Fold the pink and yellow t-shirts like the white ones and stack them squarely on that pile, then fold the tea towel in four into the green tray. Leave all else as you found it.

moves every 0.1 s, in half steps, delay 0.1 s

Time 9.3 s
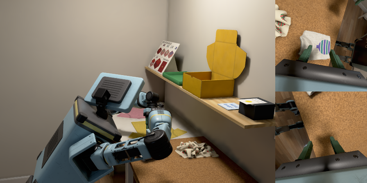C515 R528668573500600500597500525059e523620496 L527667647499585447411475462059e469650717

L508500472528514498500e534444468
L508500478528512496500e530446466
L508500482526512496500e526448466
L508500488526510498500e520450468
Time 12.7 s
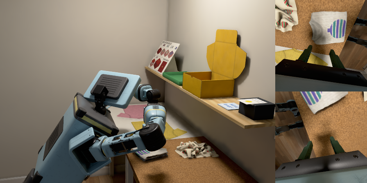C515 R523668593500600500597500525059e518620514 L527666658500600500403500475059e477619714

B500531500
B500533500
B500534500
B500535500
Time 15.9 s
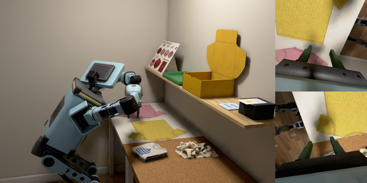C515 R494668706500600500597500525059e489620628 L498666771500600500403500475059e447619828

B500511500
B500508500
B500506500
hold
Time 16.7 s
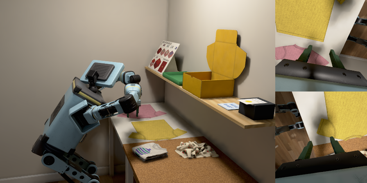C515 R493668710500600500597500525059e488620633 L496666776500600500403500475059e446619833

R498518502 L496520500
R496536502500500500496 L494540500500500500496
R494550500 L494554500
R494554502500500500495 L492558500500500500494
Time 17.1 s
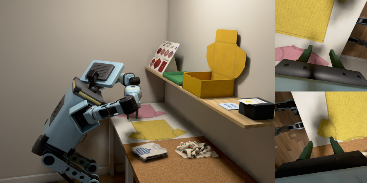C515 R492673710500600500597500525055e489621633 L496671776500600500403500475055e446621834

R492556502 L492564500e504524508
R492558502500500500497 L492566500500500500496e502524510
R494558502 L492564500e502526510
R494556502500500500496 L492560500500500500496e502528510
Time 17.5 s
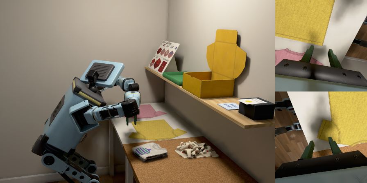C515 R491686711500600500597500525049e491627633 L494685776500600500403500475048e447627837

R494554500 L494556500e504526506
R496548500 L496552498e504526506
R498544500 L498546500e504518502
R500538500e504512504 L498540500
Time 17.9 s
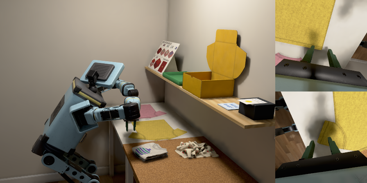C515 R490697711500600500597500525045e493632634 L493698776500600500403500475044e448633838

R500534500 L500534500
R500528502 L500528498
R500524500 L500524500
R500520500 L500520500
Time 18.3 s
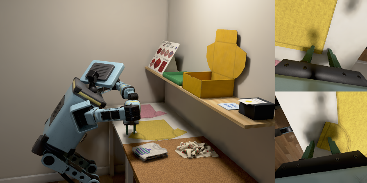C515 R490705711500600500597500525045e494635635 L493705776500600500403500475044e449636838

R500516500 L500516500
R500510500 L500510500
R500506500 L500504500
hold
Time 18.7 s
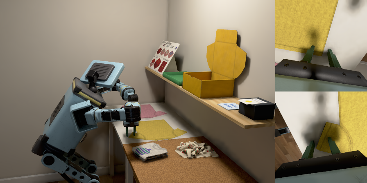C515 R490707711500600500597500525045e494637636 L493707776500600500403500475044e450638838

L500504500
hold
R500504500500500502495 L500504500498500502495
R502504500 L502504500
R504504500500500500493 L502504502500500502496
R504504500 L504504502
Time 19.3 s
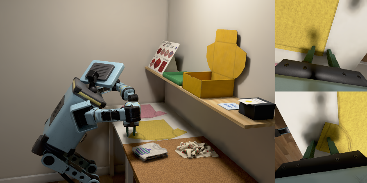C515 R490707711500600500597500525040e494637635 L493707776500600500403500475039e449638838

R504504500500500502494 L504504502500500500495
R506504500 L506504502
R506504500498500502496 L504504502500500502494
R506504502 L506504502
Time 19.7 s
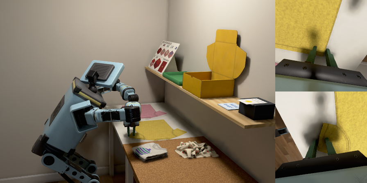C515 R491707712500600500597500525029e494637635 L494707776501600500403501475030e450638838

R504504502500500500496 L504504502500500502497
R506504500 L506504502
R506504500500500502495 L506504502500500500495
R506504502 L506504502
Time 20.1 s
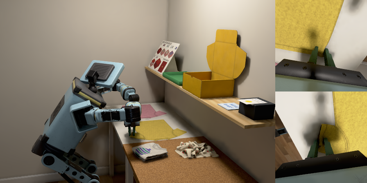C515 R492707712501600500597499525021e494637636 L495707776500600500403500475021e450639837

R504504502500500500496 L504504502500500500496
R506504502 L506504502
R506504500500500500494 L506504502500500502494
R506504500498500502494 L506504504500500502494
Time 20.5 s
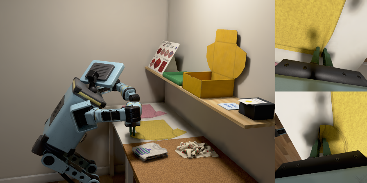C515 R493707712500600500597499525012e495637636 L496707776501600500403500475012e450639837

R504504500 L506504504
R504504502500500500500
hold
hold
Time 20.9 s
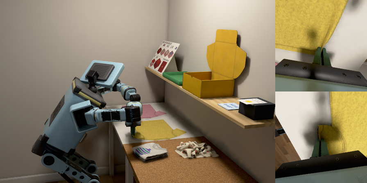C515 R494707712500600500597500525003e495637636 L497707777500600500403500475005e451639837

hold
R498500498 L498500500
R496496498 L494496498
R490492496 L490492498
R486490496 L486490496
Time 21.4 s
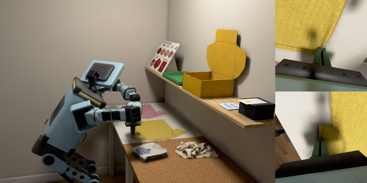C515 R494707712500600500597500525003e495637636 L496707777500600500403500475005e450639837

R480494494 L480492494
R476498492 L476498494
R470498490e496490498 L472500492
R466498490 L466500490
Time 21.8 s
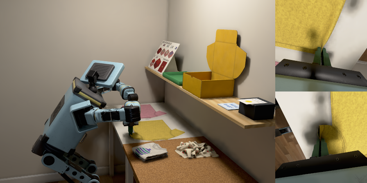C515 R489706711500600500597500525003e494637635 L492706775500600500403500475005e449638838

R464500490 L464500490e492490506
R464502490 L464500490
R466502490 L466500490
R472498492 L470500492
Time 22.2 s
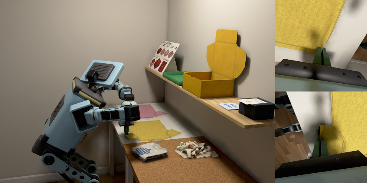C515 R481706709500600500597500525003e493635634 L484705773500600500403500475005e448636840

R486488496498500504500 L484496496500500502500
R500480500498500506500 L496494498498500506500
R510476504498500506500 L502492500498500508500
R514474504498500506500 L504492502498500506500
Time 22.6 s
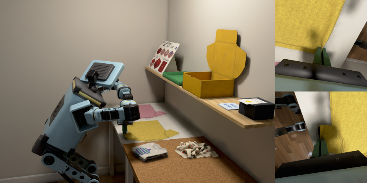C515 R479703708497600499597503525003e493634634 L481705773497600499403497475005e447636840

R516472504498500508500 L506490502498500506500
R518470506498500508500 L506490502498500508500
R522470506498500508500 L508490502498500508500
R526470508498500508500 L508492502498500508500
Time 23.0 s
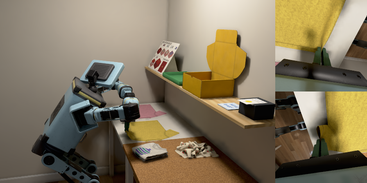C515 R482696709492600498597508525003e493632634 L482702773492600498404492475005e447636840

R530472508496500508500 L510492502498500508500
R534474510496500508500 L510492502496500510500
R538474512498500508500e502490516 L512492504496500510500
R542478511498500510500 L514492504498500508500
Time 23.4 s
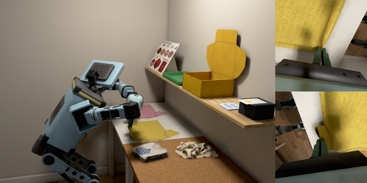C515 R489690711486599496596515525003e493631636 L484701773485599496404485475005e448637839

R544482511496500510500 L514492504498500508500
R546486513496500508500 L514494504498500510500e508498490
R548490513498500508500 L514498504496500510500e510500488
R550494513498500510500 L516498504496500510500
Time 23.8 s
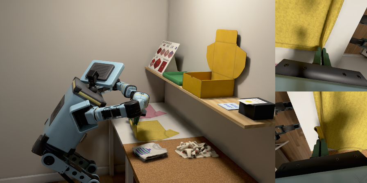C515 R499686714478597494594522524003e494630640 L487699774478597494406478475005e450637837

R550500513496500510500 L516500506498500510500
R550504515496500508500 L516500504498500510500
R548508513496500508500 L516502504498500508500
R546512513498500510500 L516504504498500508500
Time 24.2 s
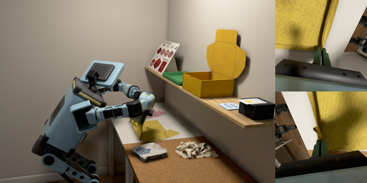C515 R510686716471595492592530524003e497633648 L491699775471595492408470476005e452639834

R544518513498500510500e507512540 L514506504498500510500
R542522511496500508500 L514506504496500510500
R538524512496500508500 L512506504496500508500
R534526510498500508500 L510508504498500508500
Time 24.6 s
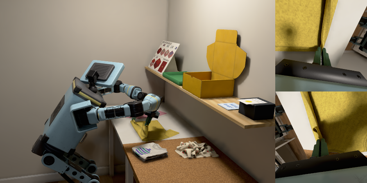C515 R520690719464593490590537523003e499636657 L494700776464593490410463477005e455641831

R532528508498500508500 L510510502498500508500
R528530508498500508500 L508510502498500508500
R524530508498500506500 L508510502498500508500
R520530506498500506500 L506508502498500508500
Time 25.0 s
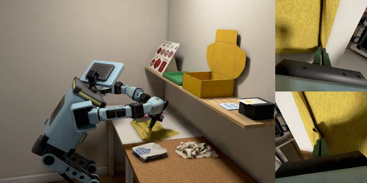C515 R527696721457590489587544523003e500642666 L496702776458590489413457477005e457644828

R516528504498500506500 L506508502498500508500
R514528504496500506500 L504508502498500506500
R512526504498500506500 L502508500498500506500
R508524502498500504500 L502508500498500506500
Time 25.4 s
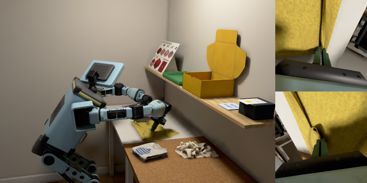C515 R530702722453587488585549522003e500647674 L497704777454588488415452478005e459646826

R504514500498500502500 L502504500
hold
L500500500
hold
hold
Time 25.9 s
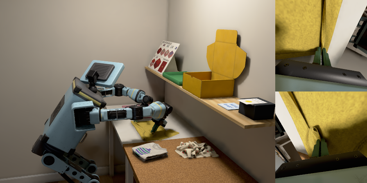C515 R531705722452587487584550521003e499650678 L497705777452587487416450478005e459647825

R504500502502500494517 L502500502502500494516
R506500502504500488500 L504498502504500488500
R506498502506500486500 L506498502504500486500
R506498502506500484500 L508498502504500484500e490480512
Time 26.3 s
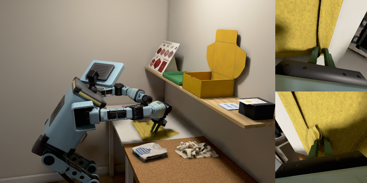C515 R532705722457589489587545522020e500649676 L498704777457589489413455477021e459646826

R506498502504500484500 L508498502504500484500
R506498502504500486500 L508498502504500484500
R508500504506500484500 L508500504506500484500
R512500504506500480503 L512500504506500482503
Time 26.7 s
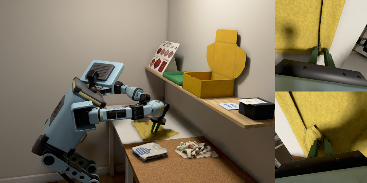C515 R533704722467594491591534523020e500646670 L500704778468594491409467476021e457643828

R514500504506500478500 L514500502506500480500
R516500504506500480500 L514500504506500478503
R514500504506500482500 L514500506506500480500
R514498504506500482500 L514500504504500484500
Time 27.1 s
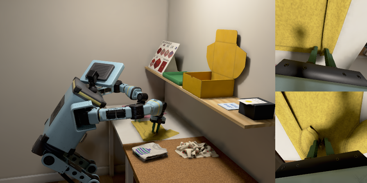C515 R536704723482598495595518524023e500643664 L503704778483598496405482475024e455641831

R516498504506500484500 L514500504504500486500
R516498504504500488503 L516498504504500486500
R516500506504500490500e498490496 L518498506504500488500
R518500506504500488503 L518498506504500490504e498488498
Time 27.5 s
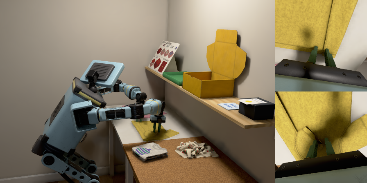C515 R540704724493600498597507525026e500642661 L506704779494600498403494475024e454639832

R518498506502500490500 L518498506502500490500
R518494506502500494504 L518494504502500492504
R520490506 L520492506
R522484506500500498504 L522484506500500500504
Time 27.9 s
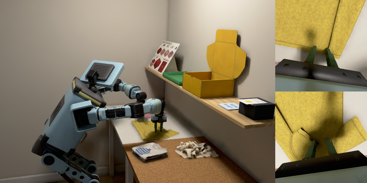C515 R544703725500600500597500525032e500640662 L510703780500600500403500475033e454638832

R522478506 L524478506
R522472508500500500504 L526472508500500500504
R524468506 L528468508
R526464508500500500504 L528464508500500500504
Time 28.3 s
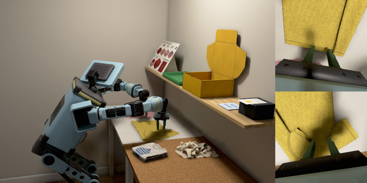C515 R549698726500600500597500525040e500639666 L516698782500600500403500475041e455637829

R528460508 L530460508
R526462508 L530462508
R516476504 L518476506
R506492502 L506492502
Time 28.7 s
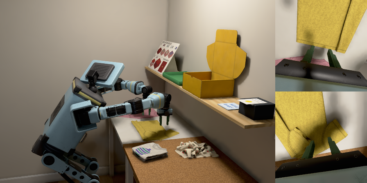C515 R554690728500600500597500525044e499637673 L522690783499600500403499475045e457635825

hold
hold
B501500500
B510500500
B525500500
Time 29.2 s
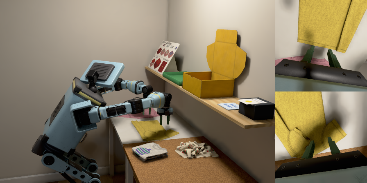C515 R554689728500600500597500525044e499637674 L522689783500600500403500475045e457634825

L506504502500500500500 B538500500
B543500500
B537500500
B523500500
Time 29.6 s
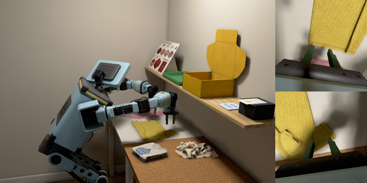C515 R569690731500600500597500525044e512637678 L536690787500600500403500475045e471634828

hold
hold
hold
hold
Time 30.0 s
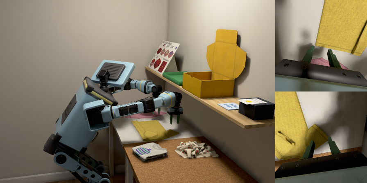C515 R574689733500600500597500525044e518637679 L542689788500600500403500475045e477634830

hold
hold
hold
R504510500 L504510502
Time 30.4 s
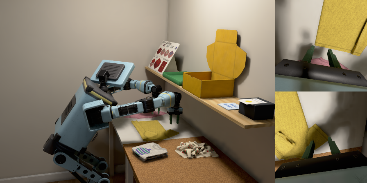C515 R574690733500600500597500525044e518637679 L541689788500600500403500475045e476634830

R508522498 L512522504
R510530498 L516530504
R512532498 L516532502
R510534500 L514534502
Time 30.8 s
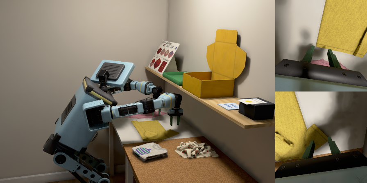C515 R575693732500600500597500525044e518639680 L543693789500600500403500475045e478637829

R508534500 L510536504
R504534500 L506534504
R502532500 L504532502
R500530500 L502528500
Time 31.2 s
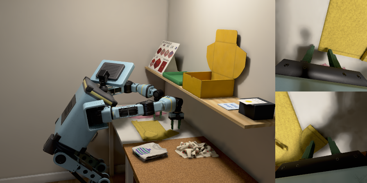C515 R577701732500600500597500525044e519644682 L546701789500600500403500475045e479641828

R500526500 L500526498
R500520500 L500522498e500506500
R500516500 L500516500
R500510500 L500506500
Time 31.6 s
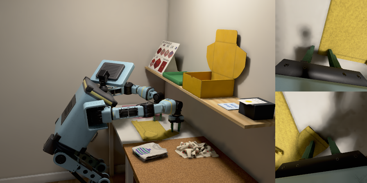C515 R577706732500600500597500525044e519647682 L546707789500600500403500475045e480644827

L500504500
hold
hold
R498506498500500500495 L498504500500500500495
R496506498500500500491 L496504500500500500491
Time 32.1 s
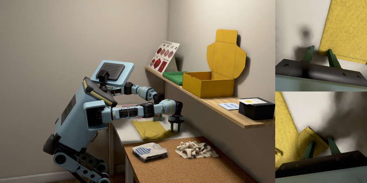C515 R577707732500600500597500525044e519647682 L546707789500600500403500475044e480644827

R496506498 L496504500
R496506498500500500494 L496504500500500500495
L494504498
R496506498500500500496 L496504498500500500495
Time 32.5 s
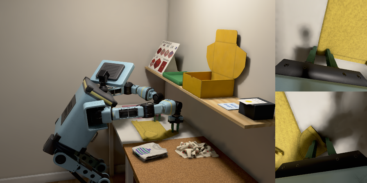C515 R576707732500600500597500525029e519647680 L545707789500600500403500475030e479644828

R494506498 L496504500
R496506498500500500496 L496504500500500500495
R494506498 L494504500
R496506498500500500495 L494504500500500500496
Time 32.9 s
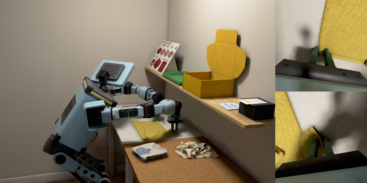C515 R575707732500600500597500525021e519646679 L544707789500600500403500475020e479644829

R494506498 L494504498
R496506498500500500496 L496504498500500500496
R494506498 L496504498
R494506498500500500494 L496504500500500500494
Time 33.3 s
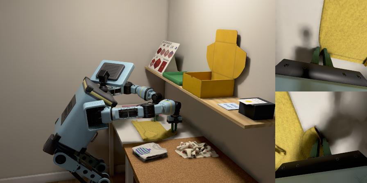C515 R574707732500600500597500525012e519646677 L543707788500600500403500475012e478644830

R494506496500500500494 L492504498500500500494
R494506496 L492504498
R494506498 L494504500
hold
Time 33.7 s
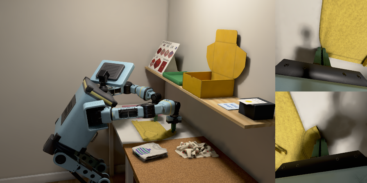C515 R573707731500600501597499525003e520645675 L542707788501600500403500475003e478643831

hold
hold
R496492498500500498500 L498498500502500498500
R492478496500500496500 L496490500502500496500
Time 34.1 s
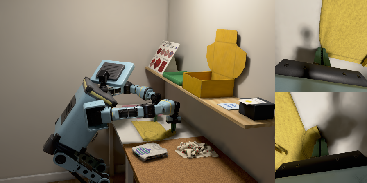C515 R572707731501600500597499525003e520645675 L541707788501600500403501475003e478643831

R490470496502500494500 L494486500502500496495
R486468496502500494500 L494486498502500494500
R484468494502500494500 L494488498502500492500
R482468494502500494500 L492488498502500492500
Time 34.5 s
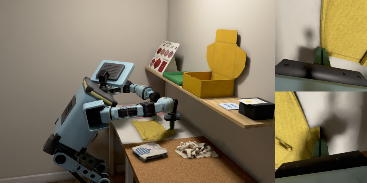C515 R570701730505600501597495525003e519641669 L540704788505600501403505475002e476641833

R478466494502500492500e494468468 L490486498502500492500e490480512
R472466492502500492500 L490486498502500492500
R468466492502500492500 L488486496502500492500
R466470490502500492500 L486488496502500492500
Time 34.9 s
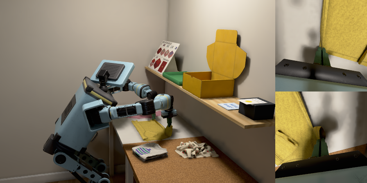C515 R564693729511599503596488525003e518635662 L538701787511599503404512475002e474638835

R462470488504500492500 L484488496502500492500
R458472489504500492500 L484490496502500490500
R456478489502500490500 L482490494504500490500
R454482487502500490500 L482492494504500490500
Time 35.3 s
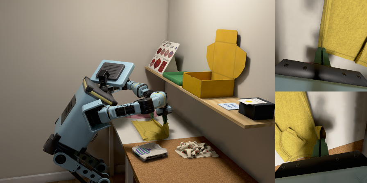C515 R555687727518598505595481524003e516630654 L535699786518598504405519475002e471636839

R452486485504500492500 L482494496502500490500
R450490487504500492500e486482466 L480496494502500492500
R450496487502500490500 L480498494504500492500
R448502487502500492500 L480500494504500490500
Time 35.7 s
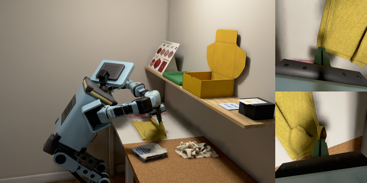C515 R545684724526596507593473524003e513626646 L530698785525597506406526476002e469634841

R450506487502500492500 L480502494502500490500
R452510487502500490500 L482504494502500490500e490490508
R454516487504500490500 L482504496502500490500
R458518489504500492500 L482506496504500490500
